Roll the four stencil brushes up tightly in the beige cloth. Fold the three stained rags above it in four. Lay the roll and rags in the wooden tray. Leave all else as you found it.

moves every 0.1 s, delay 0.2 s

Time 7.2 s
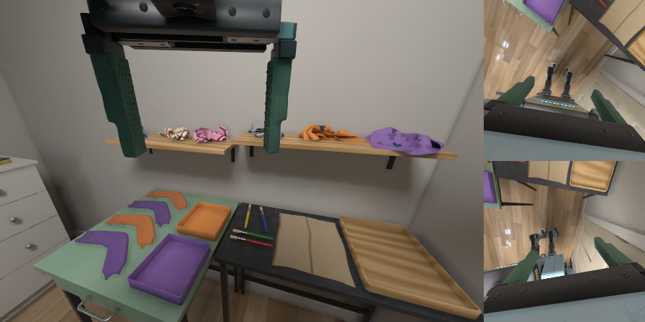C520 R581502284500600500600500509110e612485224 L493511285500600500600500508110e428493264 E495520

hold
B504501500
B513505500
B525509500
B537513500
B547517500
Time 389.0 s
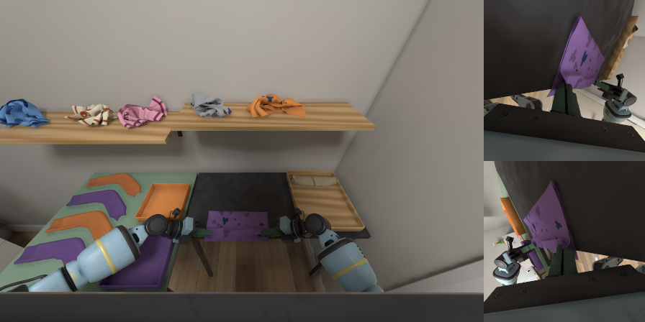C542 R522667322423562514561579489002e588625242 L470666323578562514561421511002e386607255 E500542

R500497495500501501500 L499497495
R500499493 L499499494
R500500494500500500500 L500501494
R500500496 L501500496
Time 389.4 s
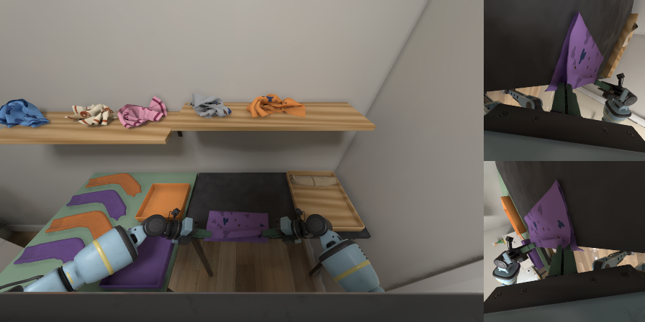C542 R522665321423562514561579489002e589625240 L470665321578562513561421510002e385606254 E500542

L500500498
hold
hold
hold
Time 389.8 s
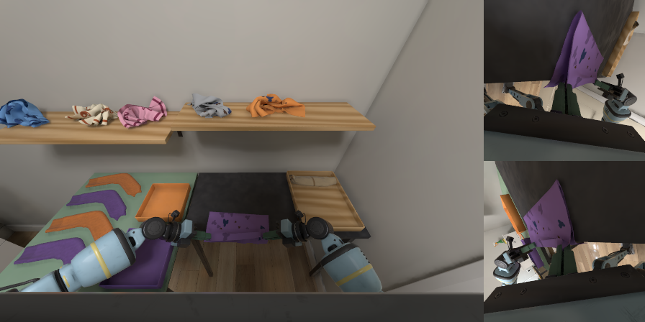C542 R522665319422562514561579489002e590625238 L470665319578562513561421510002e384606253 E500542

hold
R500500498500500500518 L500500500500500500518
R500500496
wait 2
L500501500
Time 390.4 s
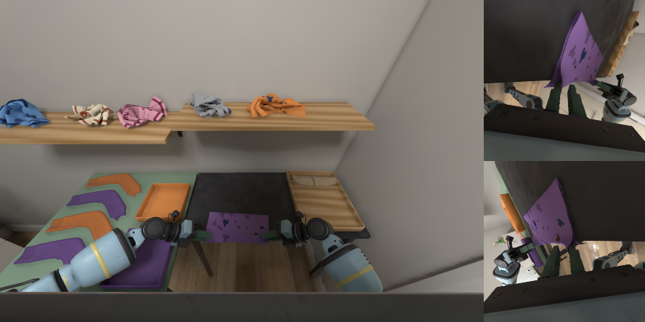C542 R522665318422562514561579489020e590625237 L470665319578562513561421510020e384606253 E500542

hold
hold
hold
hold
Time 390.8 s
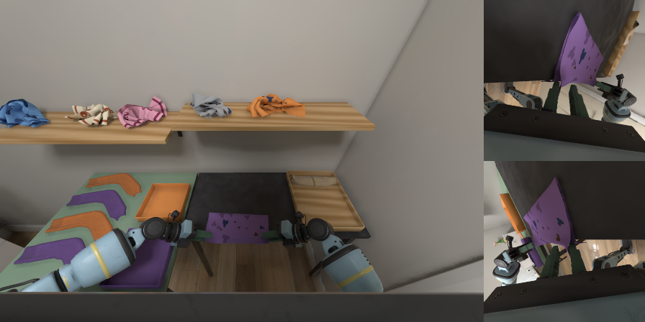C542 R522665318422562514561579489020e590625237 L470665319578562513561421510020e384606253 E500542

hold
R502499499 L498499499
R504498499 L496497499
R506496498 L495495498
R507494497 L494494497
R507494497 L493494497
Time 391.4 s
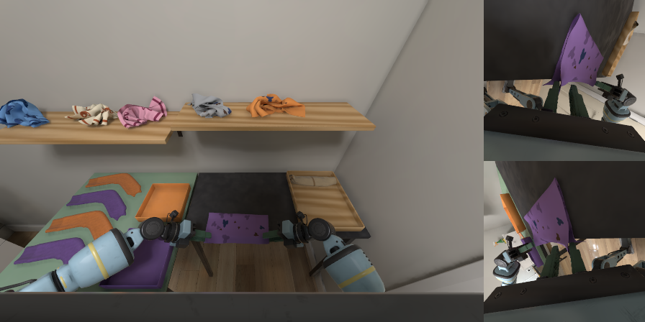C542 R523664318423562514561579489020e591625237 L469664319578562513561421510020e383605252 E500542

R507494497 L492494497
R508494497 L492494497
R508494497 L493494497
R506495498 L494496498
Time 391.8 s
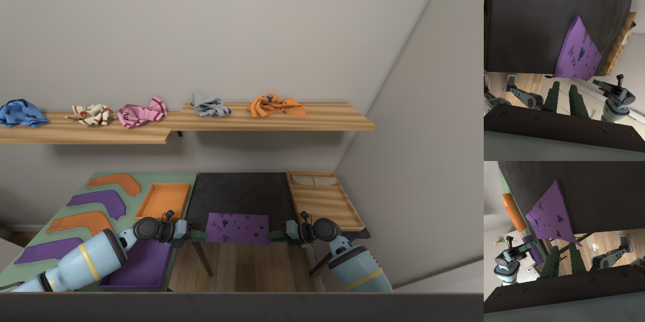C542 R526662316423562514561579489020e593624235 L465662318578562513561421510020e380603251 E500542

R504497499 L496497499
L498498500
L499499500
R500500500
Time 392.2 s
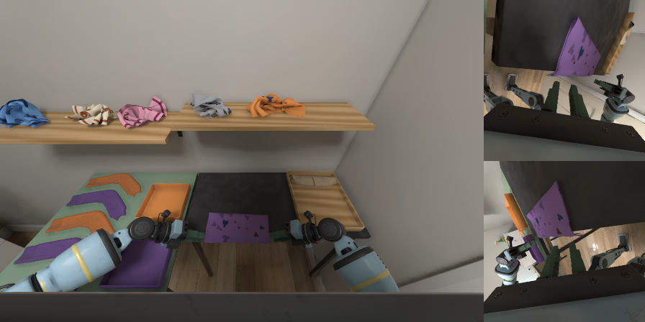C542 R529660315423562514561579489020e595624234 L463660317578562513561421510020e378601250 E500542

hold
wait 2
R502498502497502501525 L503500498500499499540
R504496504494504502500 L506500495500498498500
R506494506491506502500 L510500492501497496500
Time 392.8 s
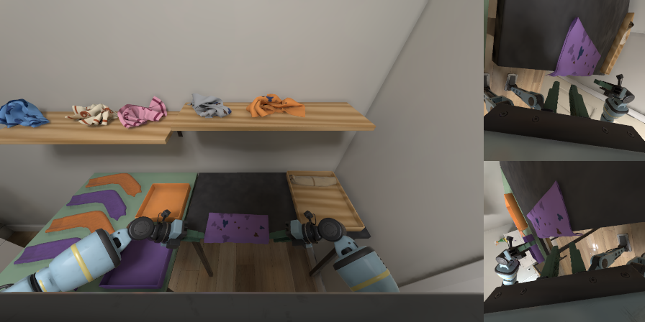C542 R529660315422562514561579489020e596624234 L463660317578562513561421510020e378601249 E500542

R507493508488507503500 L513500490501497495500
R508492509486508504500 L514500489501496495500
R508492508486508504500 L514500490501496496500
R508491509487509503500 L514500489501496495500
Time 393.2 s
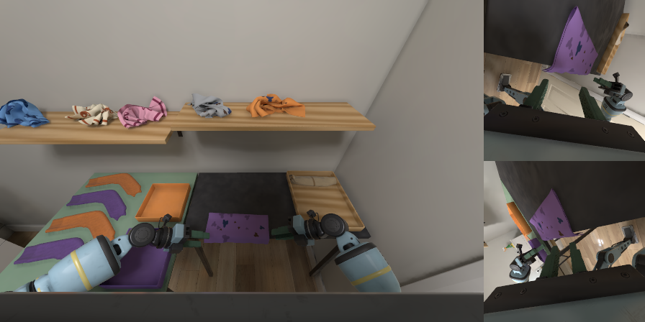C542 R531657318421561512556578474028e596623237 L467660314580557517556418512060e378603246 E500542

R508493508486509503500 L514500489501496495500
R508492509486508504500 L514501489502496495500
R507492509487508504500 L515501491502496495500
R505494508487508503500 L516502494502496495500
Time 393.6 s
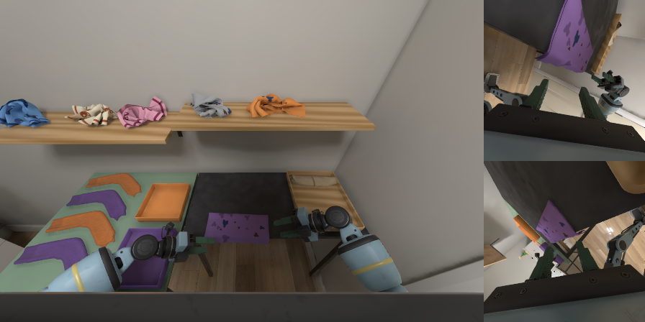C542 R535654322420559510547573450045e596622241 L473660309583551523549414514060e379605242 E500542

R503494508486507502500 L519502497502496495500
R502495507486507502500 L519504500502495495500
R501495507486508502500 L520504501503494495500
R500496507486508503500 L520505501503495495500
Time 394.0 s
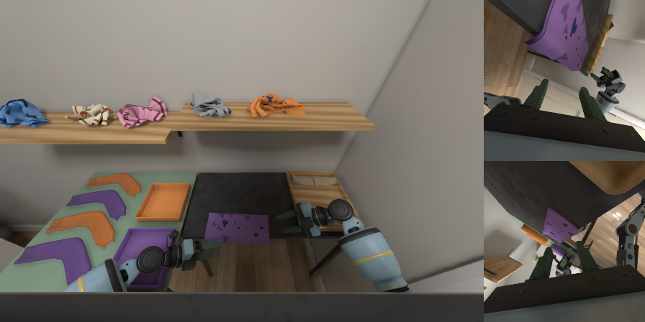C542 R537651325418557507537562431045e596621245 L480660306585544529542410514060e383609238 E500542

R500494508486507503500 L521504501503495495500
R500495508486507502500 L520504501502495495500
R501495507486507502500 L520504501502494494500
R501495507485507502500 L520504502503494494500
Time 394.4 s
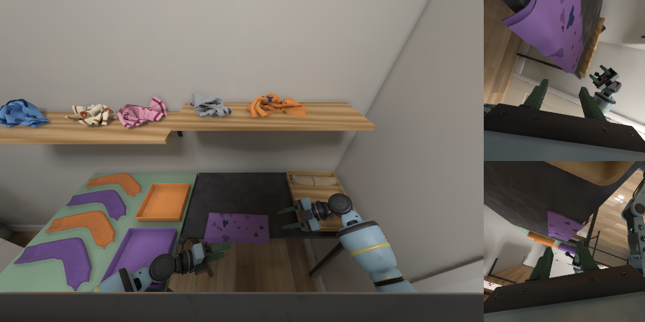C542 R538649328417555505526547416045e594621249 L489662307585536538534407513060e390616234 E500542

R501495507486507502500 L520505501503495495500
R500495507486508503500 L520504501503495495500
R500495507486508503500 L520504501503495495500
R501495508486507502500 L520504501503495495500
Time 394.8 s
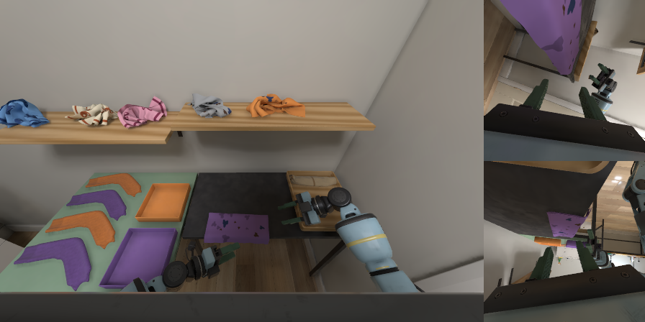C542 R538647332416554502516528405045e593620254 L498664307584527546525404512060e402623228 E500542

R501495508486507502500 L519504501503495495500
R500496506489506502500 L516503500502495496500
R500497504492504501500 L511502500501496497500
R500498502496502501500 L506501500
